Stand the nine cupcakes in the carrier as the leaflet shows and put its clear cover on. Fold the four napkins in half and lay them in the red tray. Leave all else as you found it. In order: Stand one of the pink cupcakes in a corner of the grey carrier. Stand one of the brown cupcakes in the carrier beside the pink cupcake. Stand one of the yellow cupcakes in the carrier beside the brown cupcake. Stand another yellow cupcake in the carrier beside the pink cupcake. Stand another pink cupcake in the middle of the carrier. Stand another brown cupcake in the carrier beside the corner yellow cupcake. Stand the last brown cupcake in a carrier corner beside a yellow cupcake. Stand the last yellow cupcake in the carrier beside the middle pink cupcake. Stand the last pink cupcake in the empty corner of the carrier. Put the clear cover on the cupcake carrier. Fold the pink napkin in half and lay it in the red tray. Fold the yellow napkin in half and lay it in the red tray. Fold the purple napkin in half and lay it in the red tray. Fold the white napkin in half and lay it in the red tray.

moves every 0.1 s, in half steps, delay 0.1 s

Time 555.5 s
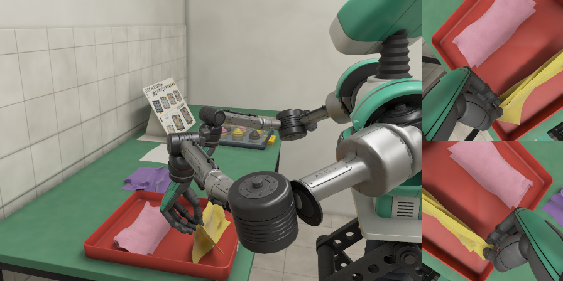C517 R502617508551585485415552509000t516531623i521544623m504543623r488547622l472588610e569579560 L489618461552585488578447467000t517469623i521454624m505457623r488453622l472451610e519564380

R475512505 L475514505
R478510506 L480512505
R487506505 L488508503
hold
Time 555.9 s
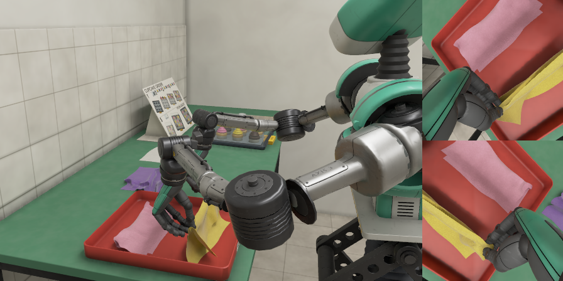C517 R498620509551585485415552509000t516531623i521544623m504543623r488547622l472588610e567579558 L485620462552585488578447467000t517469623i521454624m505457623r488453622l472451610e518565383

R500500500
hold
hold
R503504498500504500500 L497502502501502502500
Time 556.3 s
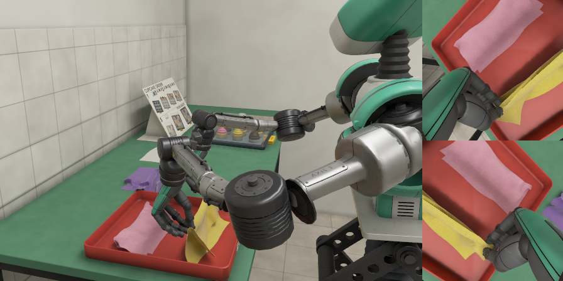C517 R498620509551585485415552509000t516531623i521544623m504543623r488547622l472588610e567579558 L485620462552585488578447467000t517469623i521454624m505457623r488453622l472451610e518565383

R505510497501506502500 L490504503501506502500
R506512499502508503500 L489506504502508503500
R506514499502508503500 L489506504502508503500
R506514499502508503500 L490506503502508503500
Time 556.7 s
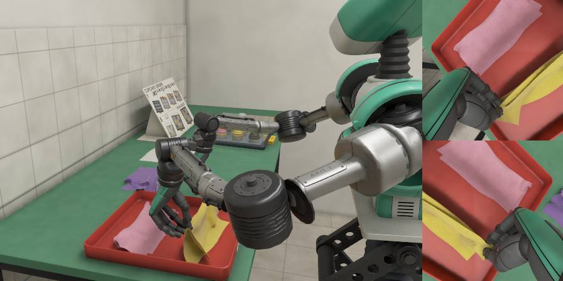C517 R498622509548586483415551514000t516531623i521544623m504543623r488547622l472588610e568580558 L482622463550586487578449463000t517469623i521454624m505457623r488453622l472451610e518565384

R508514498499508503500 L490506506501508502500
R506514499500508504500 L490506506500508504500
R506514499502508503500 L489508504500508504500
R505512497502508503500 L490508503502508503500
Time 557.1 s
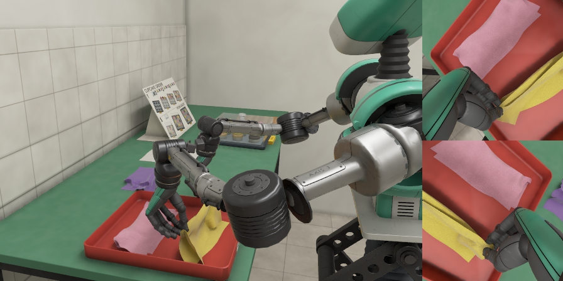C517 R499625508545587481414548519000t516531623i521544623m504543623r488547622l472588610e570582559 L480623463547587484577451458000t517469623i521454624m505457623r488453622l472451610e518565385

R505514497501508502500 L490508503501508502500
R503514498502508503500 L489508504502508503500
R502512499500508504500 L489508504500506504500
R500510500501506506500 L493508504502504503500
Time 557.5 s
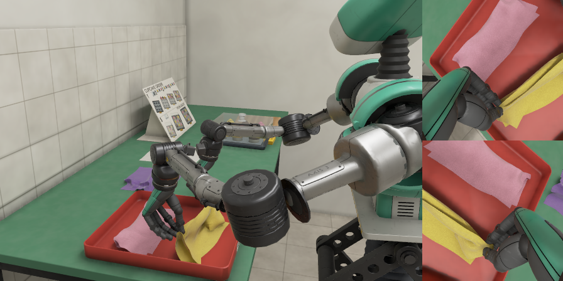C517 R500627508543588480415547523000t516531623i521544623m504543623r488547622l472588610e572583559 L478625464544588483576453454000t517469623i521454624m505457623r488453622l472451610e517566386

R500510500504504507500 L495506503502504503500
R500510500504502507500 L494506501503502505500
R497510499504502507500 L492508502501502506500
R497508499504502507500 L492510502503502505500
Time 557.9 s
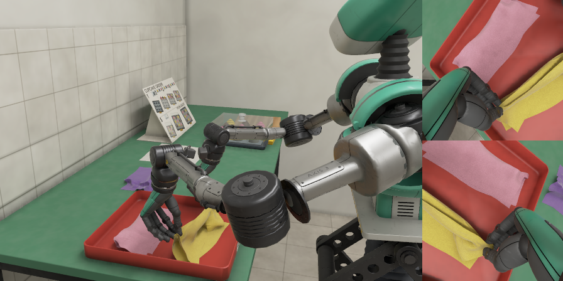C517 R500630508538590480413542526000t516531623i521544623m504543623r488547622l472588610e573584560 L477626465541589483576456452000t517469623i521454624m505457623r488453622l472451610e518567387

R497508499504502507500 L492510502504502507500
R497508502502502508500 L492512502504502507500
R497508502502502508500 L492514502504502507500
R498508501504502507500 L492514502502502508500
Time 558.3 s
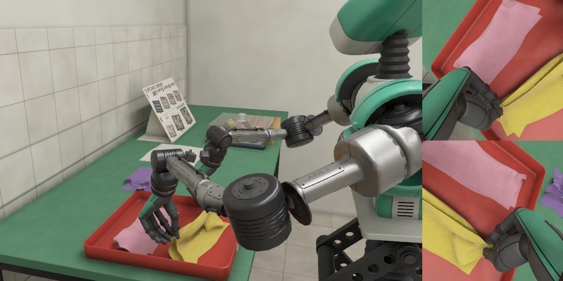C517 R499632508533593482412537529000t516531623i521544623m504543623r488547622l472588610e574585560 L475629465537592485577460450000t517469623i521454624m505457623r488453622l472451610e518568386

R497508499503502505500 L490514503503502510500e501500495
R497508499503502505500 L490514503505502509500
R496506500502502508500 L489514502505502509500
R497506499502502508500 L491514501504502507500t503464483
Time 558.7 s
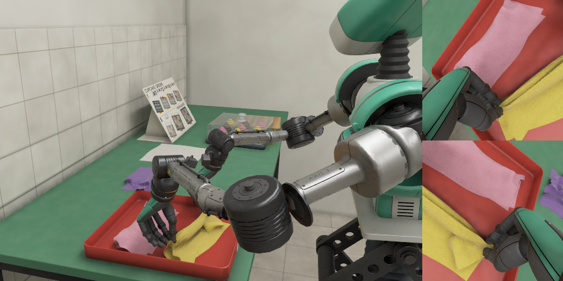C517 R498634508528595484410532531000t516531623i521544623m504543623r488547622l472588610e575586560 L472632466531594487578467448000t517469623i521454624m505457623r488453622l472451610e519568385

R497506499504502507500 L492514502504502507500
R497508499503502505500 L490514503502502508500
R496508500503502505500 L492514502502502508500
L495508503
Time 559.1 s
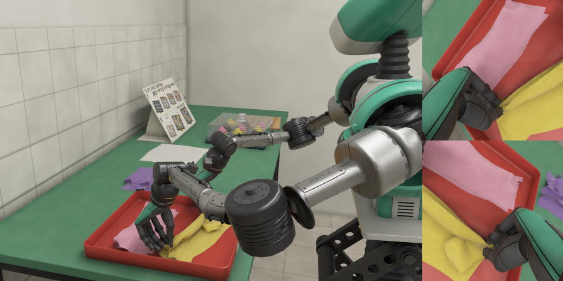C517 R497635508524596485410528533000t516531623i521544623m504543623r488547622l472588610e576587560 L470635467526596488579472446000t517469623i521454624m505457623r488453622l472451610e519570385

hold
L500500500
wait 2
R503488501501498502500 L505488497502498503500
R504476500503496505500 L511476496503496505500
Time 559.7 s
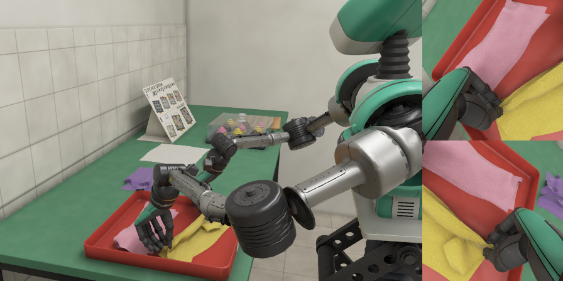C517 R497635508524596486410527533000t516531623i521544623m504543623r488547622l472588610e576587560 L470636467525596489579473446000t517469623i521454624m505457623r488453622l472451610e519570385

R504466500502494508500e502486515 L517468493504494507500
R504466500502494508500 L518464492503494510500
R504464500504494507500 L519464493503494510500
R504462500505494509500 L519462493503494510500
